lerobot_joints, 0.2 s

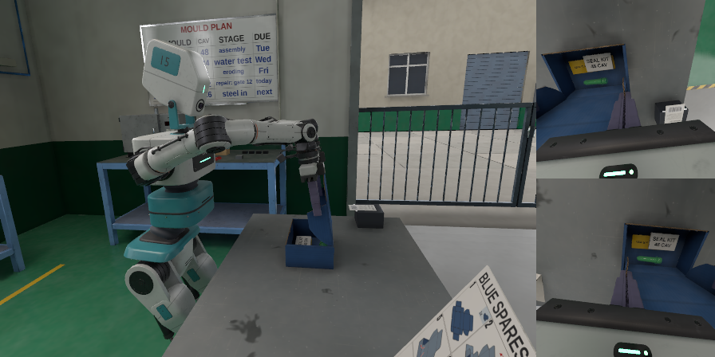R joints 114 23 -112 76 -73 78 51, 579 -137 199, 17 0 -99, 5 100 1, 2. L joints 105 17 -97 71 -84 87 56, 578 84 199, 17 0 -99, -4 100 -1, 2. Torso joints 318. Base. Camera 610 -1092 544, -19 95 -23, 98 19 -4
{"right_j1.pos": 114.1, "right_j2.pos": 22.8, "right_j3.pos": -112.1, "right_j4.pos": 75.8, "right_j5.pos": -72.7, "right_j6.pos": 78.0, "right_j7.pos": 51.3, "right_grip.pos": 1, "left_j1.pos": 104.5, "left_j2.pos": 17.2, "left_j3.pos": -96.6, "left_j4.pos": 71.5, "left_j5.pos": -84.0, "left_j6.pos": 86.7, "left_j7.pos": 56.3, "left_grip.pos": 1, "t1.pos": 318.4, "forward.pos": 0.0, "left.pos": 0.0, "turn_left.pos": 0.0}

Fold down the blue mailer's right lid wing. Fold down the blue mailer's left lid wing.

{"right_j1.pos": 117.7, "right_j2.pos": 28.3, "right_j3.pos": -116.0, "right_j4.pos": 92.2, "right_j5.pos": -81.3, "right_j6.pos": 68.6, "right_j7.pos": 63.7, "right_grip.pos": 0, "left_j1.pos": 105.5, "left_j2.pos": 22.9, "left_j3.pos": -98.9, "left_j4.pos": 87.8, "left_j5.pos": -91.4, "left_j6.pos": 80.5, "left_j7.pos": 68.2, "left_grip.pos": 0, "t1.pos": 316.8, "forward.pos": 0.1, "left.pos": 0.0, "turn_left.pos": 0.0}
